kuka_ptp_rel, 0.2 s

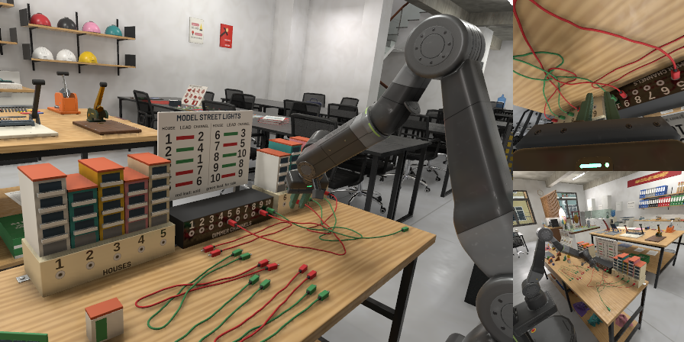R joints 4 35 92 -30 28 51, 634 -150 107, 43 -26 -86, 52 85 0, 20. Torso joints 323. Base. Camera 50 663 466, 66 -71 -26, -71 -70 8

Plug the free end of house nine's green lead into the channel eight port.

PTP_REL {A1 4.72, A2 -0.67, A3 1.76, A4 -2.87, A5 1.51, A6 7.09}
